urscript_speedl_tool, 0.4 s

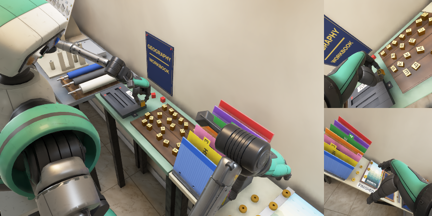R 198 492 337, 0 100 0, 82 0 58, 96, tips 15 -12 123, 21 106 124, 4 106 125, -13 107 122, -28 104 102. L -86 704 892, -1 100 0, -86 -1 -52, 7, tips 15 -31 124, 15 -61 125, 6 -46 62, -10 -42 56, -22 -41 51. Base. Camera 1585, 0 64 77, 100 0 0

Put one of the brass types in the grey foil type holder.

speedl(in_tool([0.000, 0.000, 0.000, 0.00, 0.00, 0.00]), a=5) # right
rq_move(0) # right
set_thumb([0.000, 0.000, 0.000]) # right
set_index([0.000, 0.000, 0.000]) # right
set_middle([0.000, 0.000, 0.000]) # right
set_ring([0.000, 0.000, 0.000]) # right
set_little([0.000, 0.000, 0.000]) # right
speedl(in_tool([-0.164, 0.026, 0.048, -0.01, 0.01, -0.20]), a=5) # left
rq_move(255) # left
set_thumb([0.000, 0.000, 0.000]) # left
set_index([0.000, 0.000, 0.000]) # left
set_middle([0.000, 0.000, 0.000]) # left
set_ring([0.000, 0.000, 0.000]) # left
set_little([0.000, 0.000, 0.000]) # left
set_base([0.000, 0.000, 0.000])
